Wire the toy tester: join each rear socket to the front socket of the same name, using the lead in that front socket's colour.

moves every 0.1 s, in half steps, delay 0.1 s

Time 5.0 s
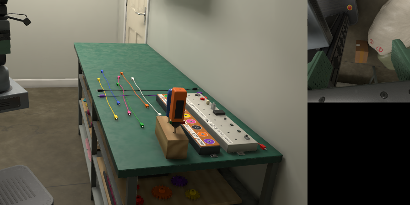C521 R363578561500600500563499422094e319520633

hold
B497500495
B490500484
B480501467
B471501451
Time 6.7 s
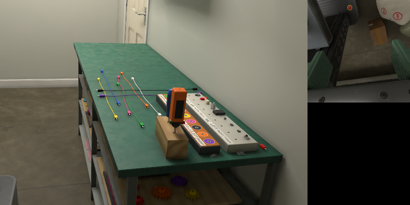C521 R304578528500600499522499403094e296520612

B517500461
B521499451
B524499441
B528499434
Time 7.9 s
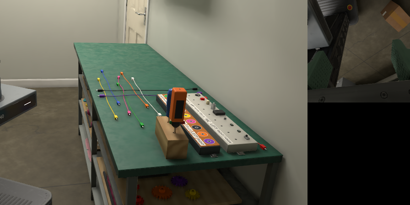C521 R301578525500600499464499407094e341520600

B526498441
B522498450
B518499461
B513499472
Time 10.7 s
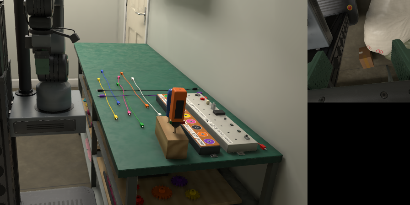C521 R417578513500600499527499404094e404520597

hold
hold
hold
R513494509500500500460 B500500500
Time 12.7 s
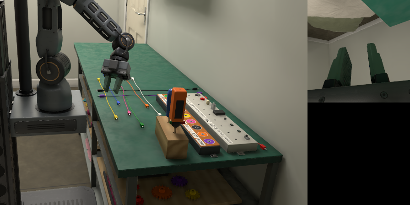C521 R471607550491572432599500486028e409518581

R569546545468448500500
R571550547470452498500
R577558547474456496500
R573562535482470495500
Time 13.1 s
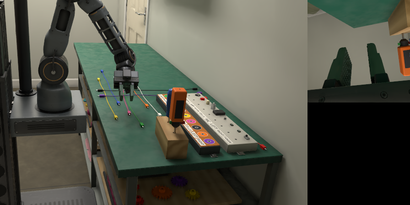C521 R486618560518555418598500522028e429522588

R560564520490482497500
R538554503494490498500
R520538493
R508520493
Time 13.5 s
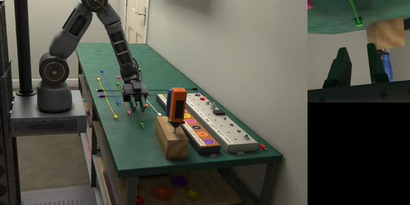C521 R495629562526549417595500530028e445529593

hold
hold
hold
R505508492502502500500
R511516483502504502500
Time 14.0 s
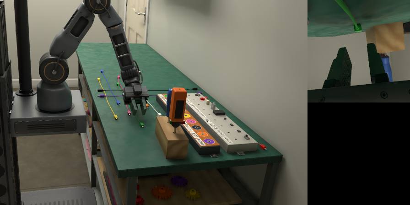C521 R496630561526550417595500530028e447530592

R513522479
R508524477500502500500
R507522479
R505520484
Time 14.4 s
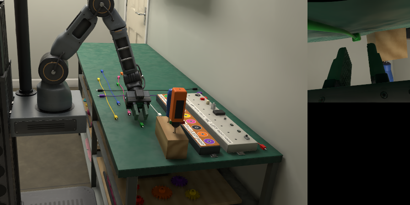C521 R498635557524550417596500528028e452533591

R503516492
R502512498
R500506500
R500504500
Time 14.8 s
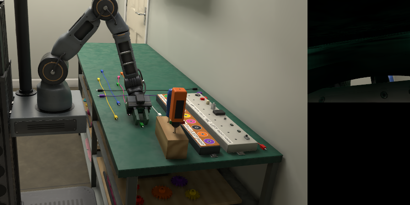C521 R499638555524550417596500528028e454535591

hold
R500504500500500502472
hold
hold
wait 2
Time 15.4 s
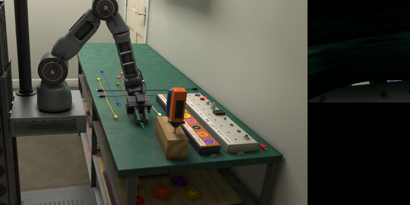C521 R499638555525550417596499528015e454535591

hold
hold
hold
R496484498
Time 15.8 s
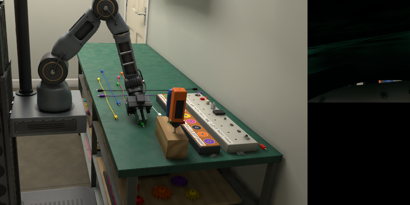C521 R499638555524550417596500528011e454535591

R494460500502502502500
R491426509502510500500
R485402515500518500500
R473392520502528500500
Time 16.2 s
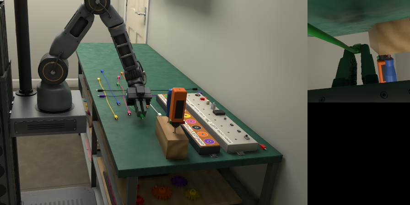C521 R497624557518551416598500521011e442527589

R457398521502534500500
R431428513502528502500
R410466498504518502500
R416522478504506502500
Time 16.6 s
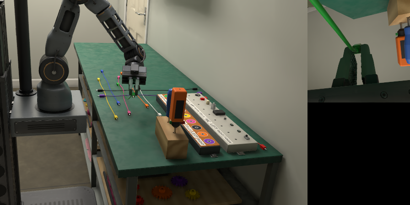C521 R483608559502554416600500503011e425520586

R439572466502496500500
R478598467502490500500
R504598474504488502500
R515584483
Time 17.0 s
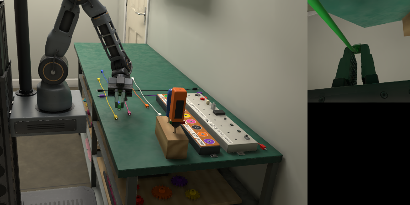C521 R477626553507555417600500508011e435524587

R513564491502496500500
R510544495
R506526498
R502512500
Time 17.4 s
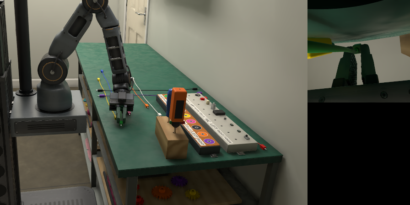C521 R479637551508556417600500510011e446529588

hold
hold
R500500500
R500500500500500500517
hold
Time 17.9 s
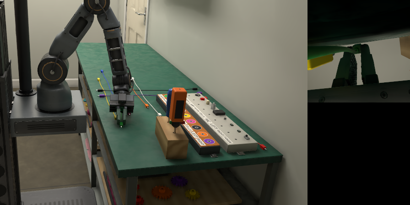C521 R479638551508556418600500510011e447530588

hold
hold
hold
hold
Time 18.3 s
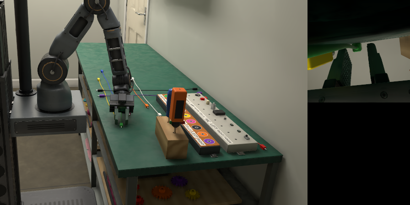C521 R479638551508556418600500510028e447530588

R500498502
R504480506
R511460513500498500500
R529448540498492500500
R551444571498484500500
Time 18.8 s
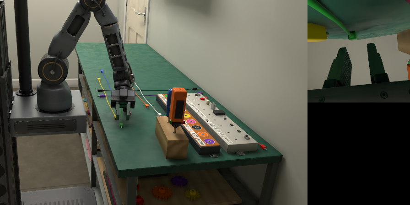C521 R482630555510556418599500512028e440526589

R567454592498472500500
R571470597498462498500
R575482603498450498500
R575488603496442498500
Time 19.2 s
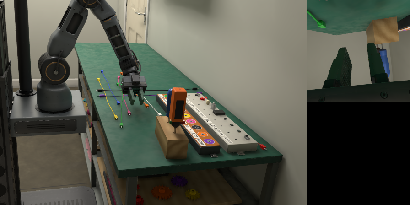C521 R497623576533554423592500539028e437526595

R575490603496438498500
R575494603498438498500
R575496603500438498500
R576496605500438498500
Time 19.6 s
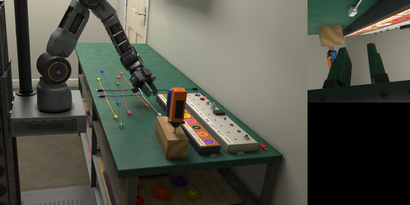C521 R513621599564552444566500576028e437527600

R575498603500438498500
R575500603500436498500
R575500603500436498500
R575502603502438500500
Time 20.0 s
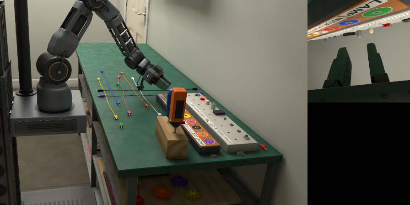C521 R529620621584550478525501597028e441530603

R578506605502438500500
R578508605500440500500
R577514601500452500500
R577520597502462500500
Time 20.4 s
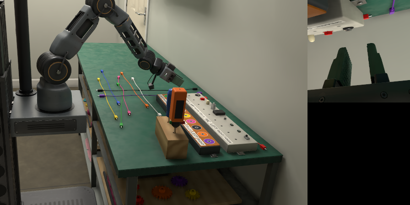C521 R546621644586550513484501599028e451537607

R572530587502474500500
R565538572500484500500
R545538545500492500500
R528532522
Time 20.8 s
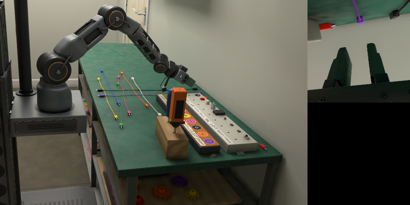C521 R560628659583550525471501596028e461550613

R513520507
hold
hold
hold
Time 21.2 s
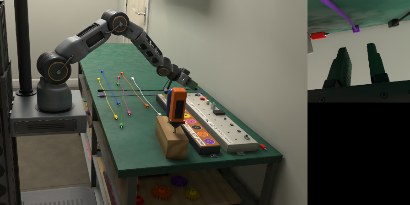C521 R561630661583550525471500596028e462553614

R512510501500500502500
R522518504
R529524508500502502500
R531524510
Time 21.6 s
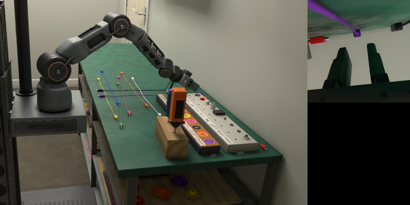C521 R565633661583550525471500596028e464555615

R527522508
R522520504
R512514503
R504512502
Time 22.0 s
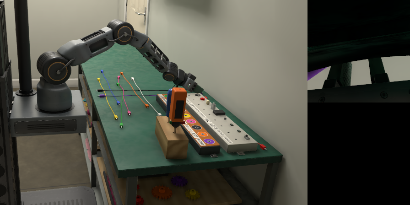C521 R570638663583551525472500596028e468564617

R500508500
hold
hold
R500508500500500500472
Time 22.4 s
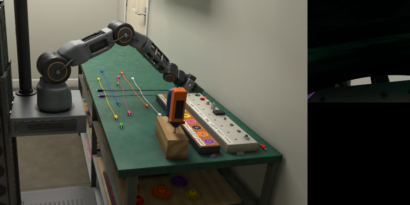C521 R570638663583550525472500596028e468564617

hold
hold
hold
hold
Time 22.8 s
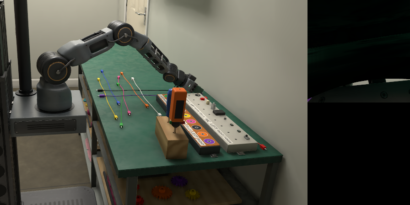C521 R570638663583550525472500596013e468564617

hold
hold
hold
R496486498
R492460495
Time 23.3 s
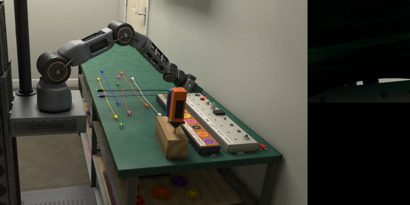C521 R570637663583550525472500596011e468563616

R477422484500506500500
R462402473500512500500
R447398458500522502500
R438406442498532502500
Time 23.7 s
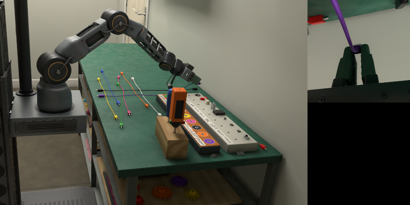C521 R562618657585550518480499598011e458547612

R429422429498542500500
R426438419498550500500
R425452409498558502500
R425464401500562502500
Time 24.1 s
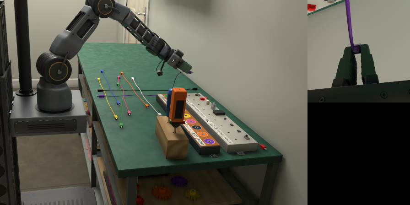C521 R547603640585551487515500599011e444533607

R427478397500562502500
R430486395498562500500
R434492392498562500500
R434498390500562502500
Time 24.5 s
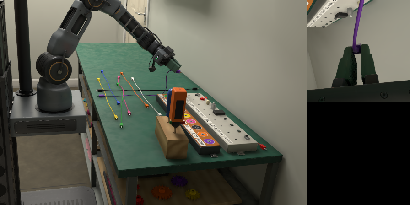C521 R532600618571551451557499582011e437528602

R434506388500562502500
R434510388498562500500
R438516390498562500500
R438522390500562500500
